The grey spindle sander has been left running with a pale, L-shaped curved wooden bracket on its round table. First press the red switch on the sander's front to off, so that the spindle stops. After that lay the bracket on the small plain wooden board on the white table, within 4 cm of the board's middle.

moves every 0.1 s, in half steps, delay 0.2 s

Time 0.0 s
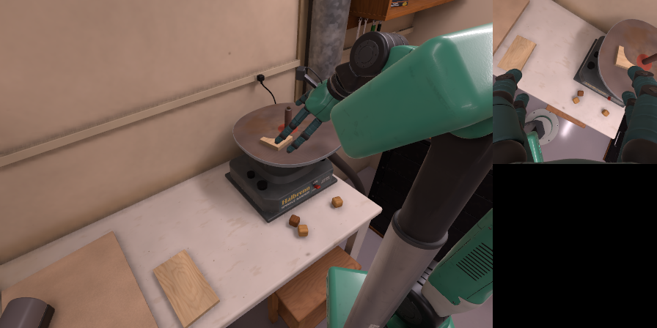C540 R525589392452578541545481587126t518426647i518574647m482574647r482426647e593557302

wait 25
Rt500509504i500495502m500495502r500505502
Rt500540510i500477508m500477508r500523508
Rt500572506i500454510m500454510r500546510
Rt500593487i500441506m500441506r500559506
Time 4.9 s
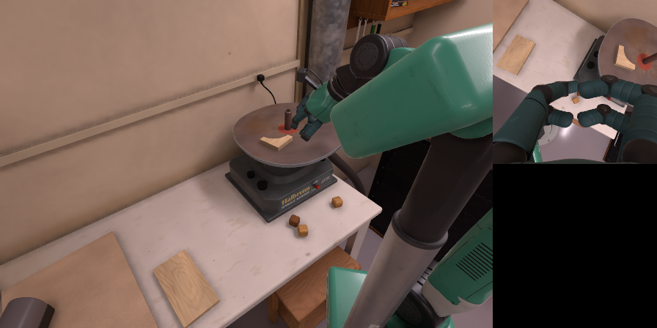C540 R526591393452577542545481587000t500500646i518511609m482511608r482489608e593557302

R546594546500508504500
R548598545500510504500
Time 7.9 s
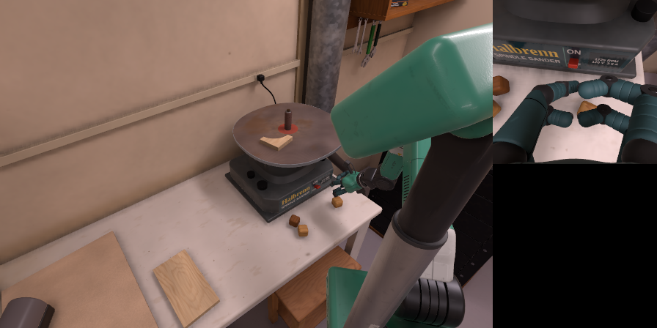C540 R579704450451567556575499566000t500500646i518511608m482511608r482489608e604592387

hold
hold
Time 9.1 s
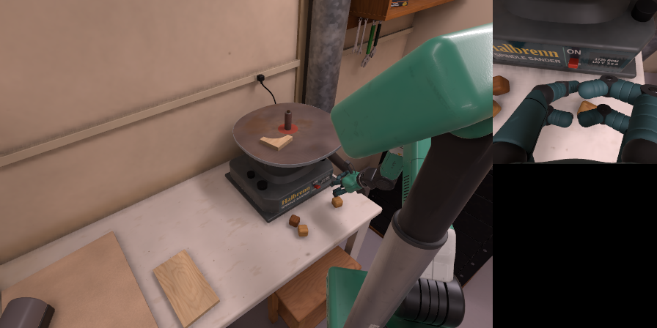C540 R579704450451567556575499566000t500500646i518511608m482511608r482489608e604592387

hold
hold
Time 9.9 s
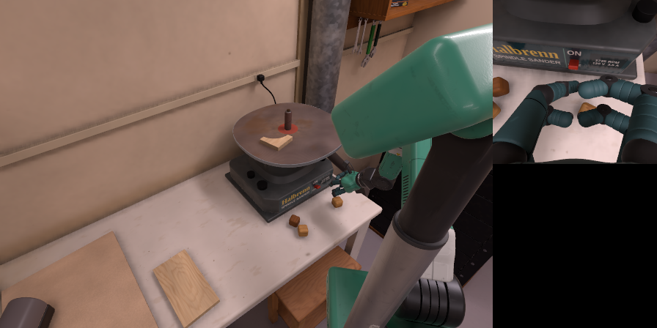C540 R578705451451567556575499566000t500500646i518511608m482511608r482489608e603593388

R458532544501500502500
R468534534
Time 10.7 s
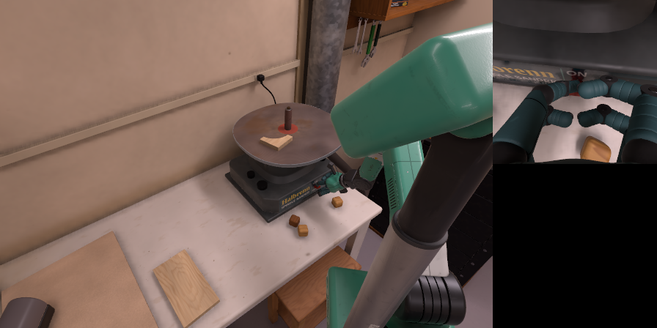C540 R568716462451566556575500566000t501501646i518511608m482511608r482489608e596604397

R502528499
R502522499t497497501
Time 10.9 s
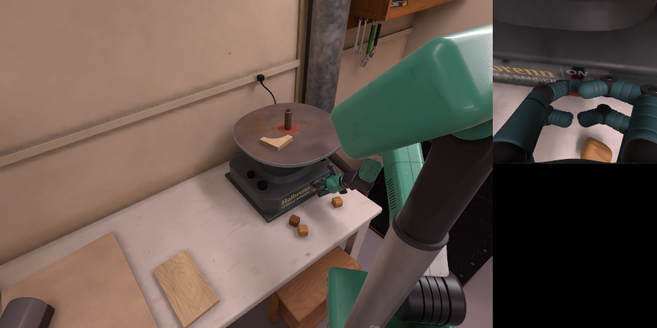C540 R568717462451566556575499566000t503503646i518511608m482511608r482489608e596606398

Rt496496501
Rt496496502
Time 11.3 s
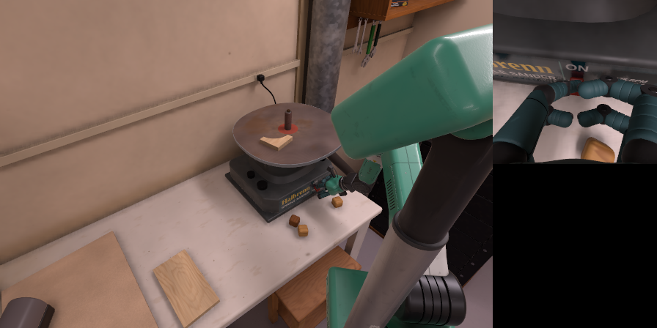C540 R568719461451566556575499566000t501503645i518511608m482511608r482489608e596607398

R500512500t497498501
Rt498492502
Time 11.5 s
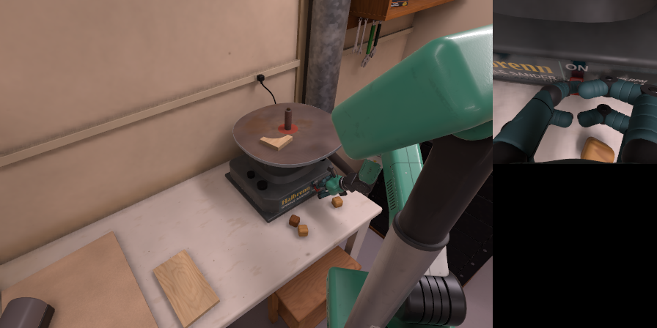C540 R568719461451566557575499566000t500503646i518511608m482511608r482489608e596607398

hold
Rt499493502
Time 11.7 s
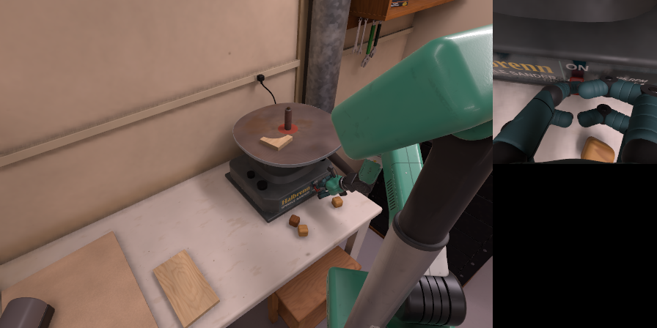C540 R568719461451566556575499566000t500504645i518511608m482511608r482489608e596607398

Rt499493502
hold
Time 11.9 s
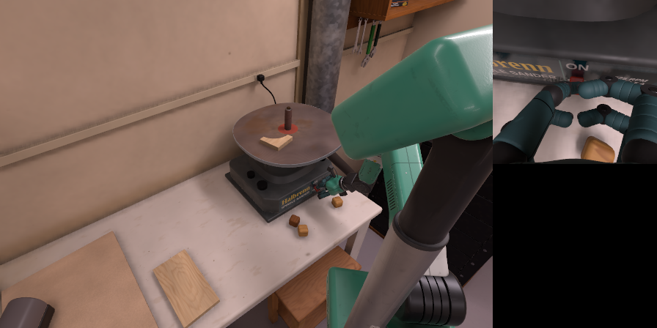C540 R568719461451567556575500566000t499504645i518511608m482511608r482489608e596607398

Rt499493502
Rt499492503
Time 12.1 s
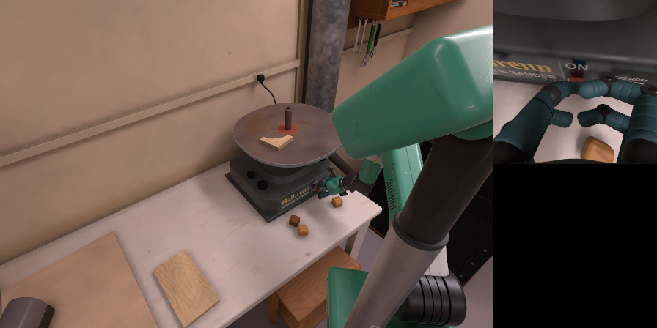C540 R568719461451567556575500566000t500503644i518511608m482511608r482489608e596607398

Rt499490503
Rt499493502
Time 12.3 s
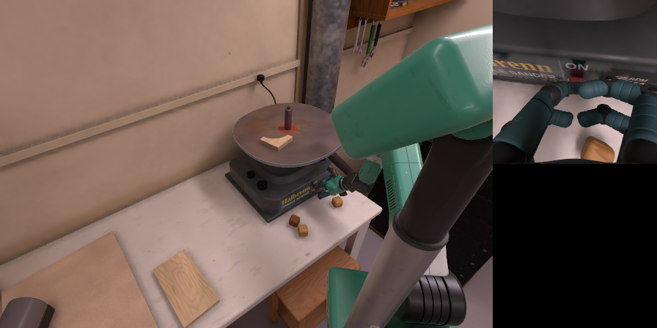C540 R568719461451567556575500566000t500503644i518511608m482511608r482489608e596607398

R499506498t499488504
R503498492t499490503
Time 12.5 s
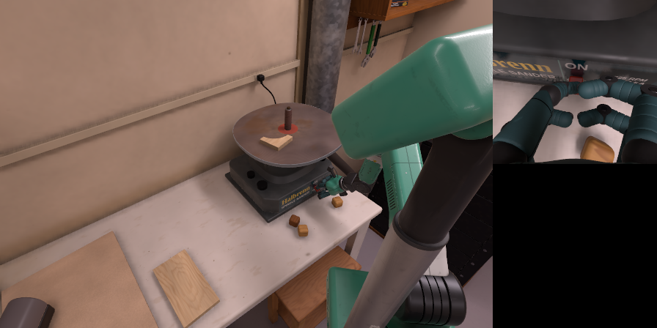C540 R568719461451567556575500566000t500502644i518511608m482511608r482489608e596607398

R509484482t499487504
R516460465t500491503
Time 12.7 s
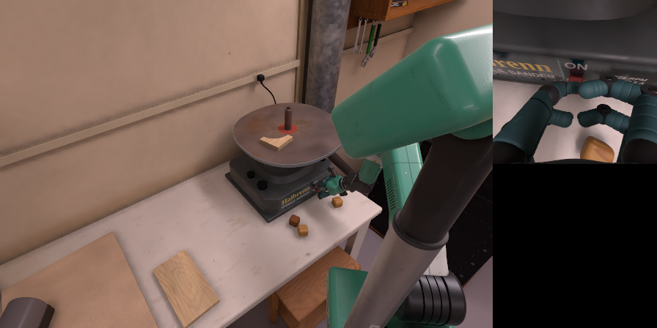C540 R568719461451567556575500566000t500500644i518511608m482511608r482489608e596608398

R522434450499502498500t500501501
R524414438496504497500t500508500
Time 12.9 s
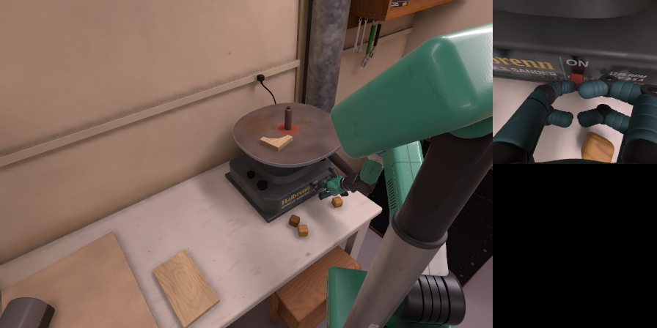C540 R569718459451567556575500566002t500493647i518511608m482511608r482489608e596606398

R522404439496506497500
R520398442496504497500t501506499
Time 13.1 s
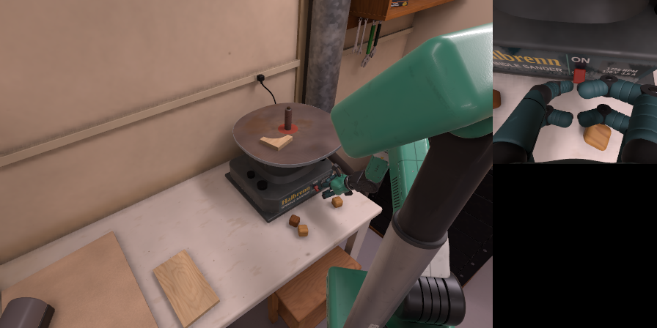C540 R572711454452567556576499565003t500492648i518511608m482511608r482489608e598600394

R516394449496504497500
R513388460496504497500
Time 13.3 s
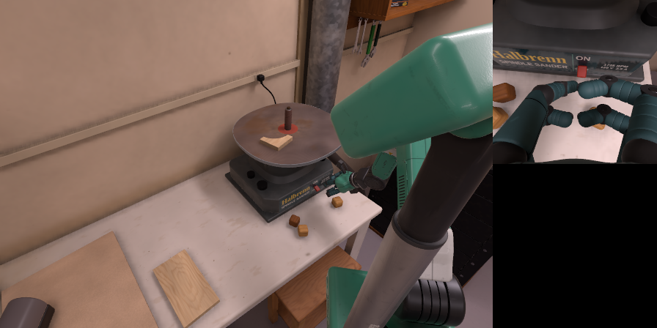C540 R574702448454568556577500564000t500498648i518511608m482511608r482489608e598591387

R509386469497504499500
R504384478497504499500
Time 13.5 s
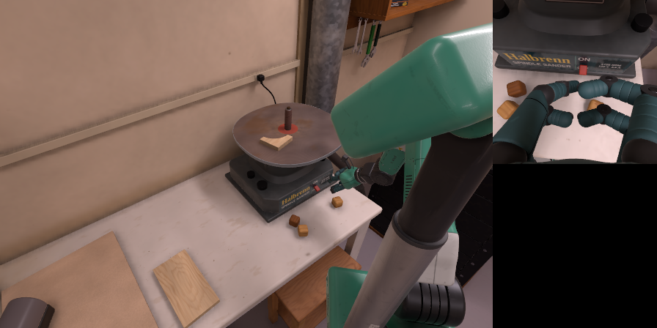C540 R575691443455570556578500563000t500500647i518511608m482511608r482489608e598582378

R498384488
R486384503497502499500
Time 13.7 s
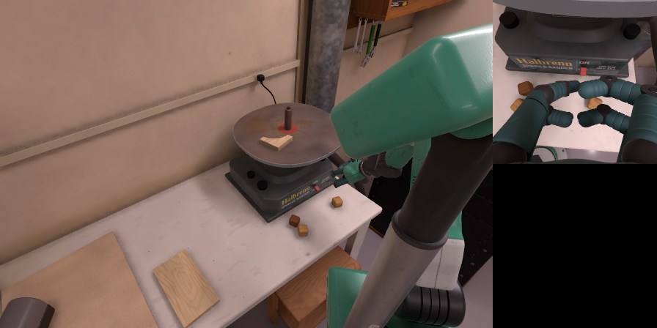C540 R576680441456570556579500562000t501500647i518511608m482511608r482489608e597574368

R468394517497502499500
R446408535496504497500
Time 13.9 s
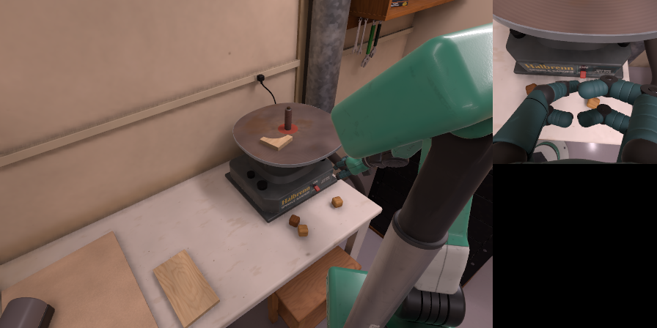C540 R576669440457570556579500561000t501500647i518511608m482511608r482489608e595568359

R428426548
R414442560497504499500
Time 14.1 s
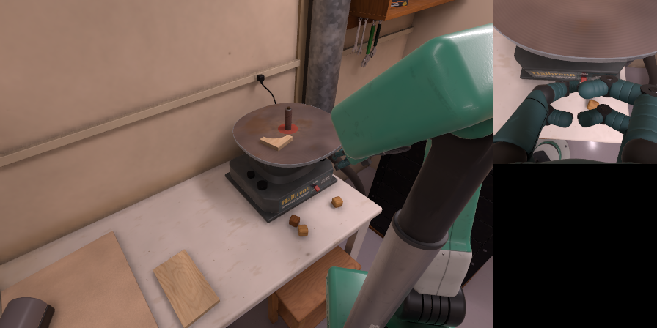C540 R573659441458571556580500560000t501500647i518511608m482511608r482489608e592564352

R410458565
R404470568
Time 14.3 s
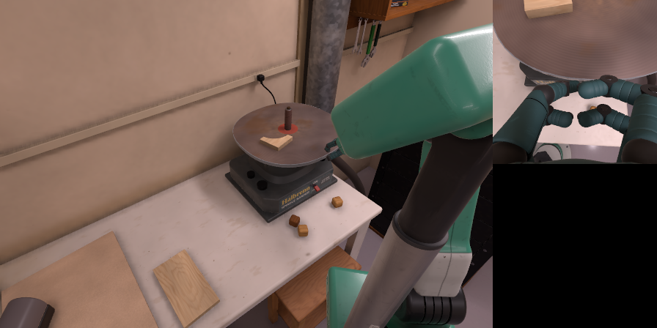C540 R565652446459572556580499560000t501500647i518511608m482511608r482489608e589563349

R402480567498502501500
R403488568
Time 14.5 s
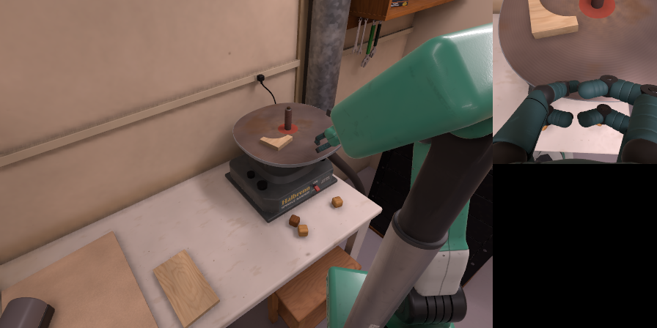C540 R557648453460573556581500559000t501500647i518511608m482511608r482489608e586564351

R404492568499504498500
R411496564
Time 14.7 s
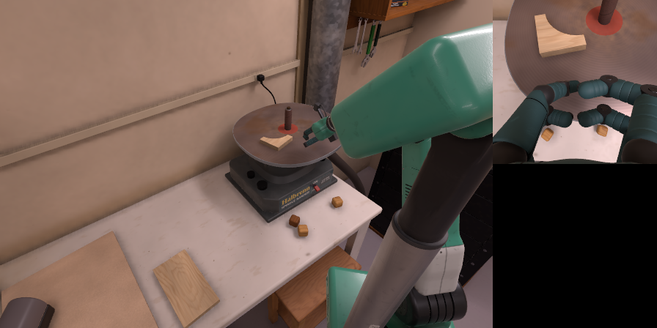C540 R547646459460573555581500559000t501500647i518511608m482511608r482489608e582566356

R422496554500502500500
R446500539
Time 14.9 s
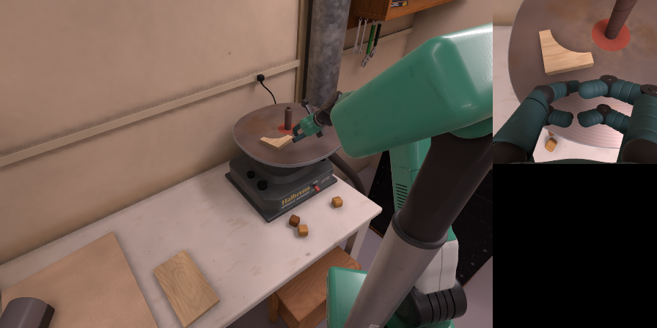C540 R538646465461574555582499558000t501500647i518511608m482511608r482489608e577569361

R469500523
R485500510
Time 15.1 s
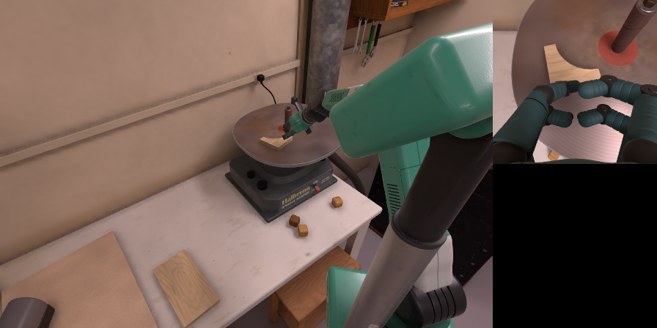C540 R530646470462574555582500557000t501500647i518511608m482511608r482489608e573573366

hold
hold
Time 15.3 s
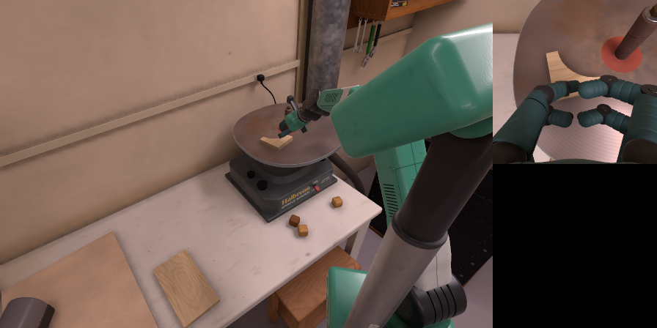C540 R528646472461574555582500557000t501500647i518511608m482511608r482489608e571575368

hold
hold
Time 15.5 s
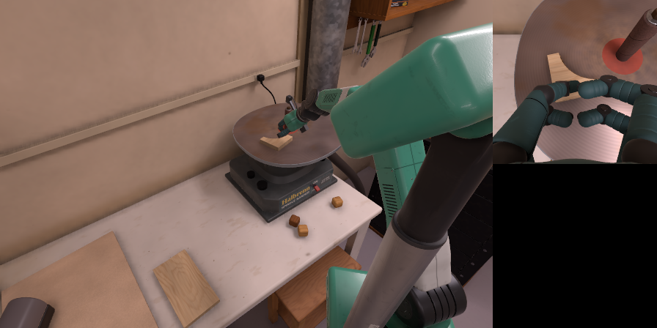C540 R527646472461574555582500557000t501500647i518511608m482511608r482489608e571575369

hold
Rt501494502i500502506m500502506r500498506
Rt505473507i500513525m500513525r500487525
Rt510450506i500539538m500539538r500461538
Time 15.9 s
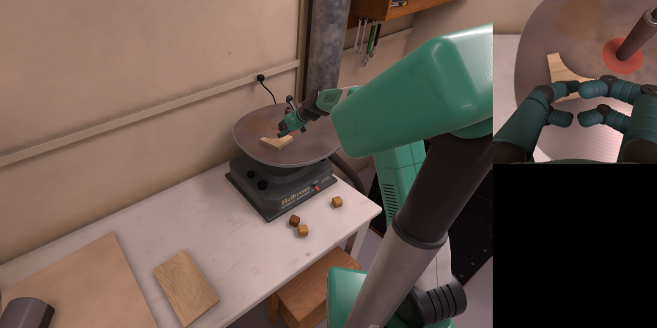C540 R528646472461574556582500557000t501500647i518511608m482511608r482489608e571575369

Rt515439499i500556531m500556531r500444531
Rt510453494i500550514m500550514r500450514
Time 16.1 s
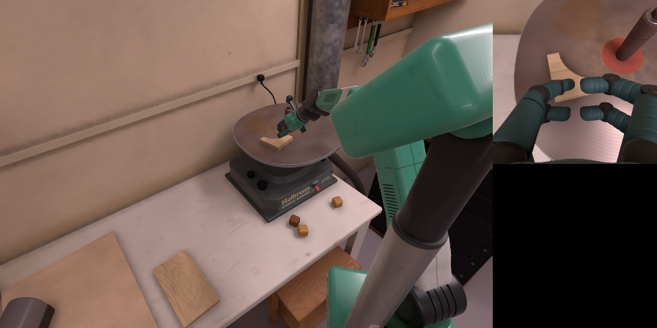C540 R528645472461574556582500557016t503485652i518517624m482517624r482483624e571575369

Rt506472493m500530501r500471501
Rt504488496i500512498r500488499
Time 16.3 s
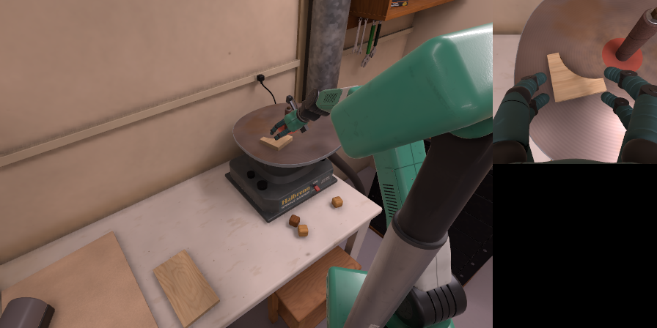C540 R528646472461574556582500557094t513445652i518555648m482554648r482446648e571575369

Ri500504499
hold
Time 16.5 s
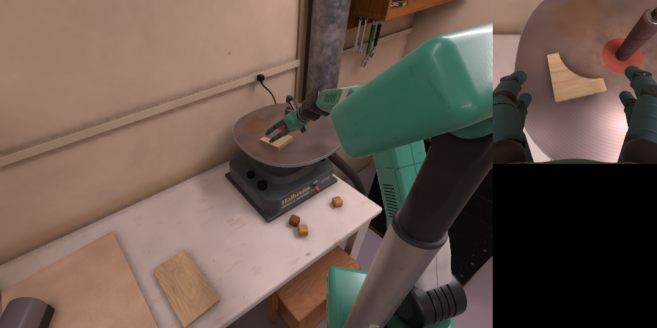C540 R528645472461574556582500557126t515429648i518572647m482572647r482429647e571575369

R498504505
R495512512
R490528523
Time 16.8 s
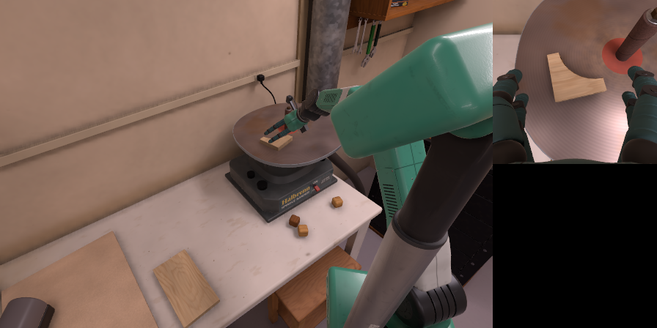C540 R528645472461574556582500557126t518426647i518574647m482574646r482426647e571575369

R485542532
R486548534
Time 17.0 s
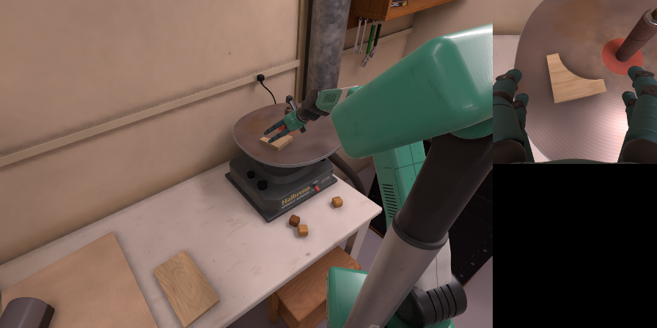C540 R527646473461574556582500557126t518426647i518574647m482574646r482426647e571576370

R489548526t500502500i500497500m500497500r500503500
R494540514t500512500i500488500m500487500r500512500
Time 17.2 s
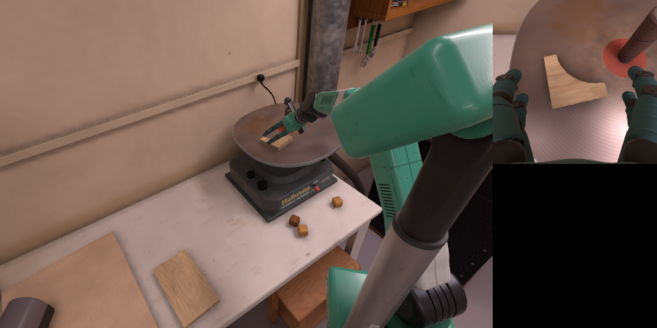C540 R526650476461574555582500557126t518426647i518574647m482574646r482426647e570578373

R497532504t500512500i500488500
R500520500t500511500i500489500m500488500r500510499
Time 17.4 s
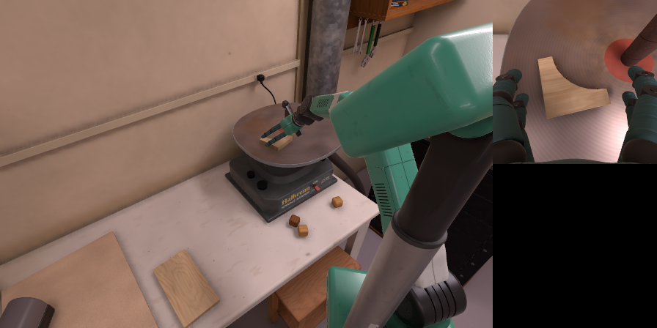C540 R525655479461574555582500557126t518426647i518573647m482573646r482427647e568581376

R500510500t500507500i500489500m500489500r500510499
Rt500506500i500496500m500495500r500510500
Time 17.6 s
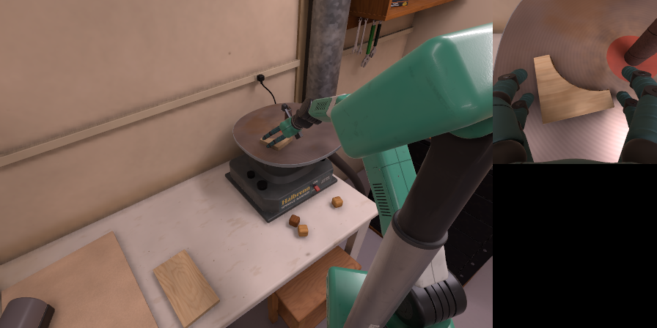C540 R524658480461574556582500557112t518436647i518564647m482563647r482436647e568583378

Rt500505500i500496500m500495500r500504500
Rt500505499i500496499m500501500r500499500
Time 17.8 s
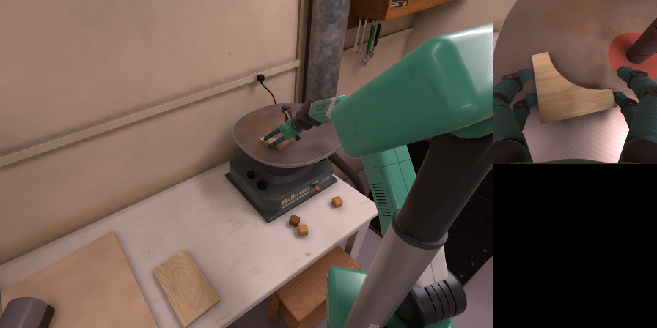C540 R524659480461574556582500557102t518440647i518559647m482558647r482441647e568583378

Rt500500501i500490501m500488501r500511501
Rt500512501i500471498m500468499r500532499
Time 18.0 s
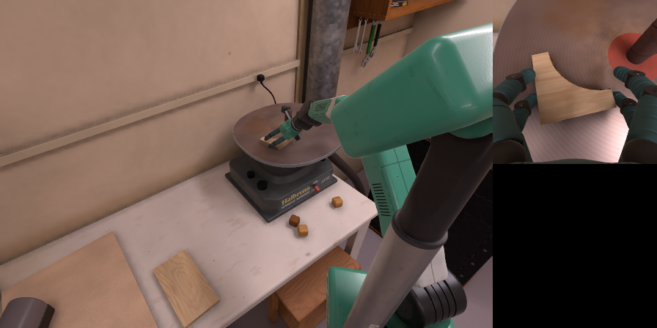C540 R524659480461574556582500557096t518444647i518556647m482558646r482442646e568583378

Rt500527500i500453492m500448492r500553492
Rt500534496i500451486m500440486r500561486
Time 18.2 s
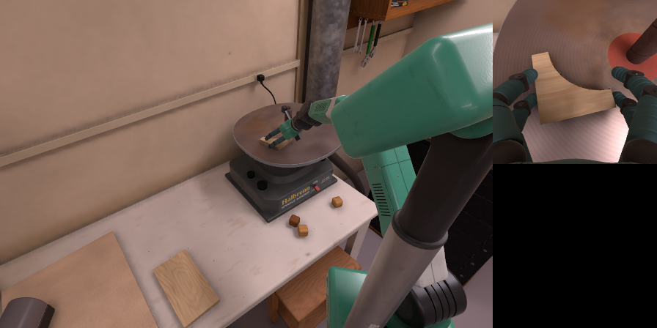C540 R524659480461574556582500557090t518446647i518552647m482557646r482442646e568583378

R500496500t500481499i500522501m500497500r500504500
R501488497t500478500m500496500r500505500
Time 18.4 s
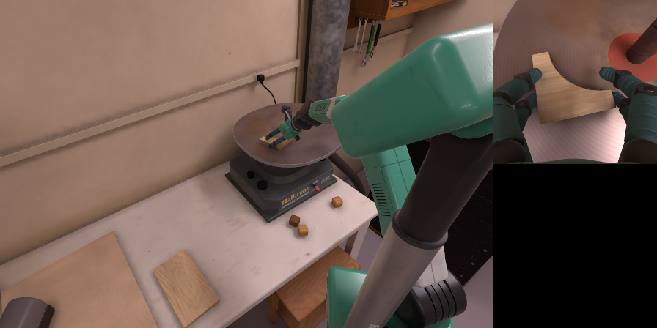C540 R524659480461574556582500557057t518457648i518530646m482555647r482444647e568583378

R499474494r500506500
R499458485t500497498m500493500r500508500
